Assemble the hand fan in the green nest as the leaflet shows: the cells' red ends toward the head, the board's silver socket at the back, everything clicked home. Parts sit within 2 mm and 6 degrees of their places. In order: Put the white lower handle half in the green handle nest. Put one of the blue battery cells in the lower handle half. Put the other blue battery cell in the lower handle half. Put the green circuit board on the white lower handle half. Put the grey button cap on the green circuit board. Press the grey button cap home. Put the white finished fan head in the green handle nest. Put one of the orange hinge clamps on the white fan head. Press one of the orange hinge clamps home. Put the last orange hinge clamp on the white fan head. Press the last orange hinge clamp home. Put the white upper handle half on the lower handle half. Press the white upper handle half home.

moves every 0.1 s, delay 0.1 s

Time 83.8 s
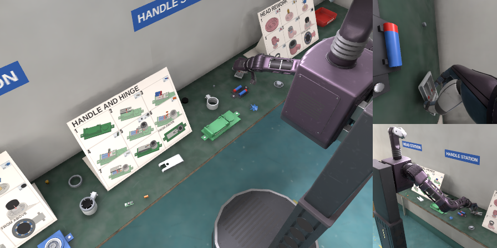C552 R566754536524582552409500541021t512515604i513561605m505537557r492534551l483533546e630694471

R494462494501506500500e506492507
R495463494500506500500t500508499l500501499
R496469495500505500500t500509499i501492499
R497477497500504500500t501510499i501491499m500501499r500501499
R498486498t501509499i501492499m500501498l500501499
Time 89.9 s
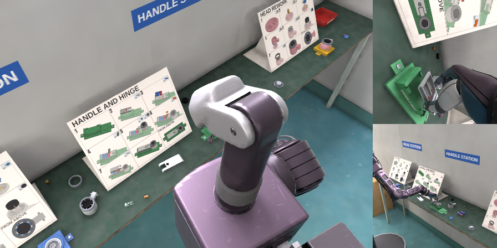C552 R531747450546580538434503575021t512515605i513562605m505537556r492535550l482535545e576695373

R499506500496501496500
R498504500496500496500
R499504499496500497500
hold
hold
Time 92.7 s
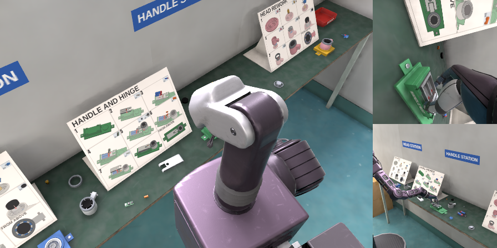C552 R531752450545580540434500575024t512514605i512563606m505537556r492535549l481535545e574697371

Rt500496500i500505500m500499504r500498503
Rm500500505r500498503l501498503
Rt501500500m500500504r500499504l501498504
R500495499m500500503l501499503
R500488499r500500502
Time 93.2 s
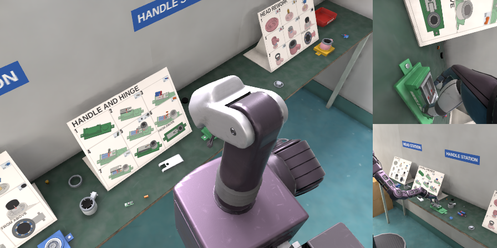C552 R531752450545580540434500575031t512509605i512569606m505537561r492533553l482533548e574697371

R500482499r500500501l500500501
R500480499
R500484500
R499491500
hold
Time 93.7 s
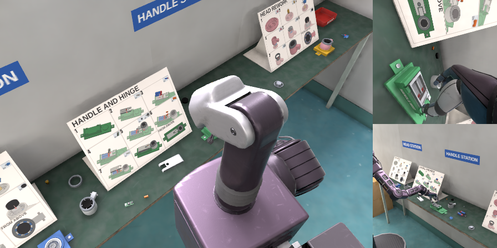C552 R532745450545580540434500575030t513509605i512569606m505536562r492534555l482533550e577695372

hold
hold
R502499499501497500500t500494500i500506500
R503497498501494500500t500493500i500507500
R506495498501489499500
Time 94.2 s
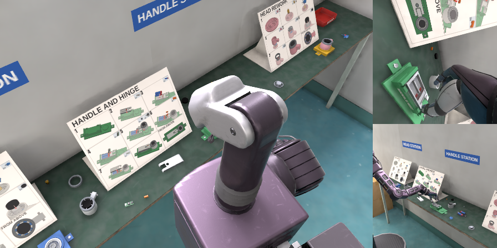C552 R532744450544580542431500573037t513505605i512573606m505536562r492534555l482533550e579695372

R508494498501485499500
R510493498502482498500
R511493498503480499500
R511492498503480499500
R511492499502479499500
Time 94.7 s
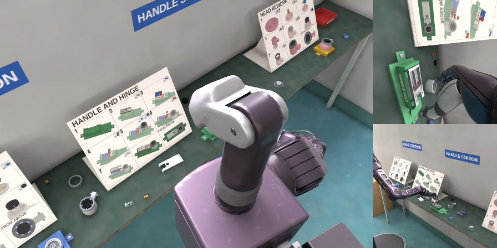C552 R536741450531577556413499550041t513502605i512576606m505536562r492534555l482533550e591687373

R511492499502479499500
R511492499503479499500
R511492499503480499500
R511492499503480499500
R511493499502482500500
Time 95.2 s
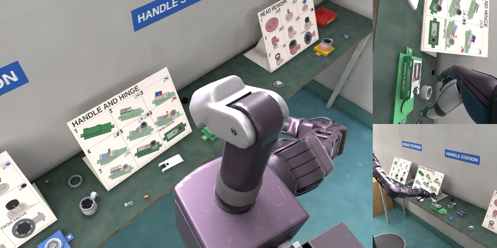C552 R541738450512574567402500518041t513502605i512576606m505536562r492534555l482533550e601674376

R510494499502484500500
R507495499501488500500
R505496500501492500500
R503498499500496500500
hold
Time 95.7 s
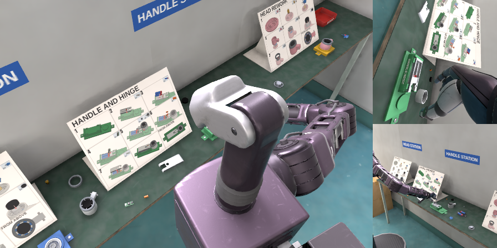C552 R544735450499572569400499499041t513502605i512576606m505536562r492534555l482533550e603663381

hold
hold
B500498501
B499494504
B499487508
B498480513
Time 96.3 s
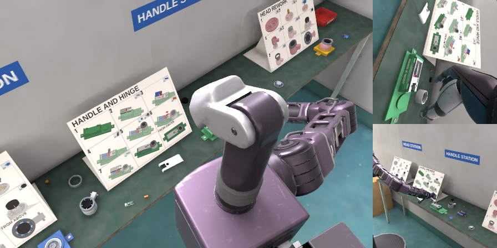C552 R544735450499572569400499498041t513502605i512576606m505536562r492534555l482533550e604662383

B498473517
B497466521
B497460524
B497455528
B496450532
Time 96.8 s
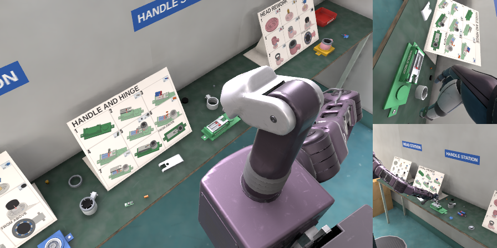C552 R548736458494572569400499491041t513502605i512576606m505536562r492534555l482533550e613662397

B496446534
B496443536
B496441537
B496438539
B496437540
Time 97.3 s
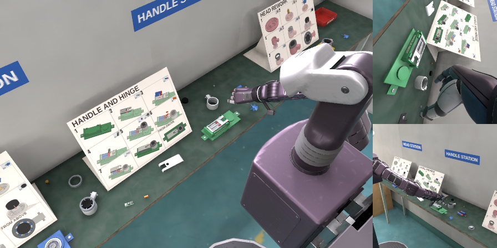C552 R553736472485572567402499479041t513502605i512576606m505536562r492534555l482533550e626662420

B496436540
B496438539
B496438539
B496442537
B496444535
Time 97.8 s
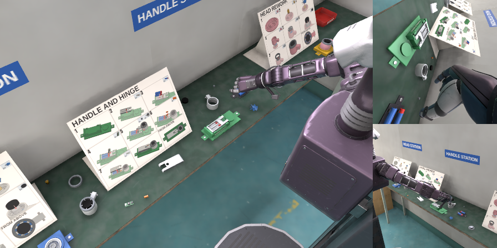C552 R557736489475572564406499465041t513502605i512576606m505536562r492534555l482533550e636662447

B496448532
B497452530
B497458527
B497463523
B497469519
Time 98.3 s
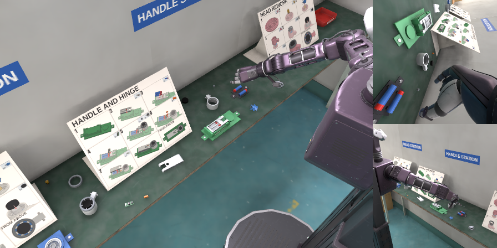C552 R558736502468572561411499455041t513502605i512576606m505536562r492534555l482533550e641662468

B498476515
B499483511
B499490506
hold
hold
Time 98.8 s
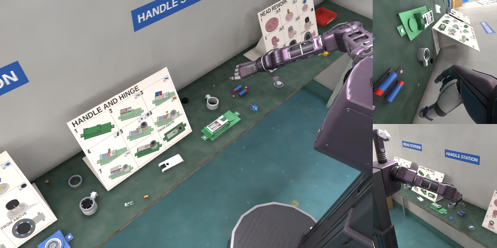C552 R558736507466572560413499451041t513502605i512576606m505536562r492534555l482533550e642662475

hold
hold
hold
hold
R501499501501501499500
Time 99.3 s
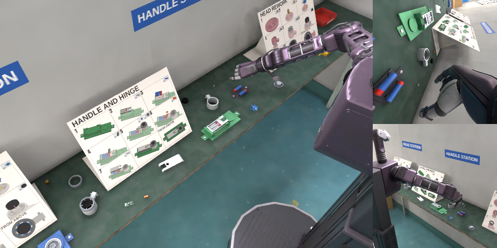C552 R558736506466572560413499451041t513502605i512576606m505536562r492534555l482533550e642662475

R502499504501503498500
R505499508502505496500
R509499511502506494500e505505497
R513500510500506491500e508508495
R516501506497504490500e509509494
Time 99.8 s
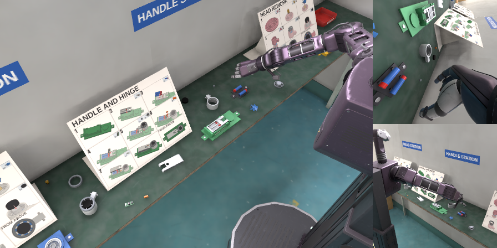C552 R561735510474573564410506457041t513502605i512576606m505536562r492534555l482533550e644664474

R516501499494500489500e509508494
R515499492492495490500e510507494
R512495485490490493500e511506494
R509490481489486498500e511506494
R505487480489485502500e510505494
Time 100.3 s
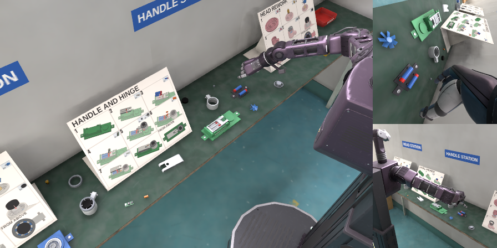C552 R568735508483583553414513451041t513502605i512576606m505536562r492534555l482533550e649667471

R502485481491485505500e509504495
R500485485493487506500e506503496
R499488490496491505500e504502497
R499493495
R499498497499499501500
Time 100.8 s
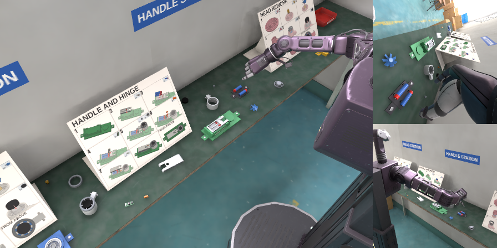C552 R569729501467587538426501433041t513502605i512576606m505536562r492534555l482533550e652668469

hold
hold
hold
R500507499
R500516499
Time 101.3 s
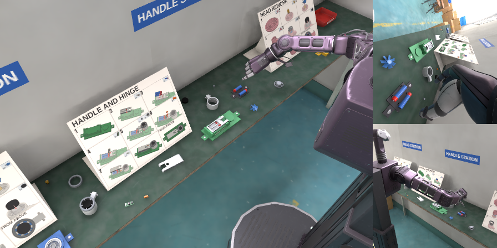C552 R569730500466587537426500433041t513502605i512576606m505536562r492534555l482533550e652669469

R499527499
R499534500
R499537499
R500535499
R500527499501499500500
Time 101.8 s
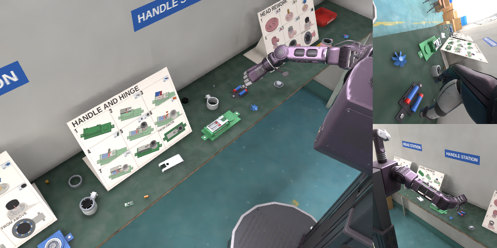C552 R568745500466587537426500433041t513502605i512576606m505536562r492534555l482533550e646679465

R500519499
R500511499
hold
hold
hold
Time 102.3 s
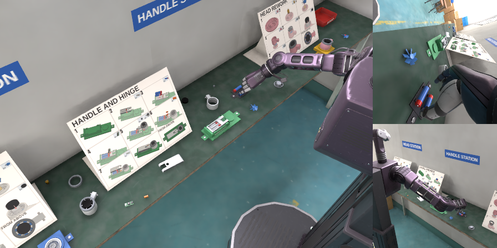C552 R568750500466586537426500432041t513502605i512576606m505536562r492534555l482533550e644683463

R499504501500501500500
R498509502
R496513503
R496514503500501499500
R496513503
R497510503
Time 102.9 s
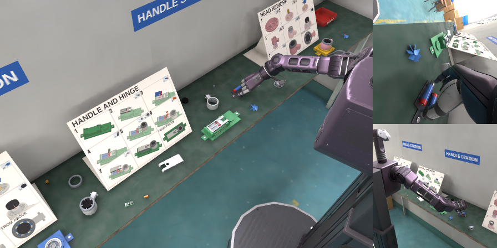C552 R567756502467587537425500433041t513502605i512576606m505536562r492534555l482533550e638686462

R498506501500500500500
hold
hold
hold
Rt500504500i500496500
hold
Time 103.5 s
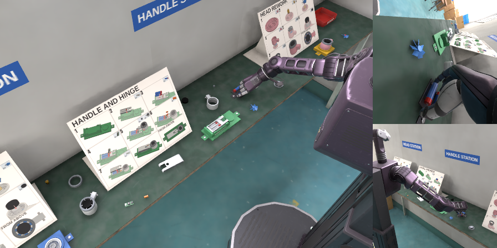C552 R567758503467587537425500433040t513503605i512575606m505536562r492534555l482533550e636687461

hold
Rt500503500i500496500
Rt500503500i500496500
Ri500496500
Rt500503500i500496500
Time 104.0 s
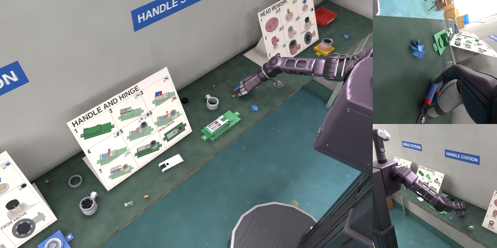C552 R567758503467587537425500433031t513508605i512568606m505536562r492534555l482533550e636687461

Rt500503500i500495500
Rt500501500i500498500
Rt500506499i501494499m500500499r500500499l500500499
Rt501511499i502489499m500500497r500500497l501500498
Rt501512499
R500496499t501514499i501487498m500500497l501501498
R500490499m500500497r500500498l501500498
